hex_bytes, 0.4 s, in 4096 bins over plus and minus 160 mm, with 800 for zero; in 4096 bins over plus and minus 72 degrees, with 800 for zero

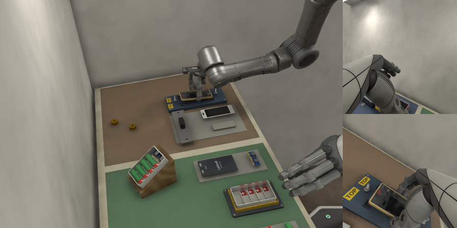R 4 903 1391, -12 99 -2, -17 0 99, 54, tips 13 15 134, 25 85 136, 7 86 136, -11 47 60. L 185 604 619, -80 59 13, 43 40 81, 104, tips 9 10 133, 25 -112 135, 7 -113 135, -11 -113 131. Base. Camera 944, -6 58 81, 99 10 0

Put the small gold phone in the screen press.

81B8208597FE80C80F9DA800800800800800800800800800800800800800800800800800800000800800800800800800800800800800800800800800800
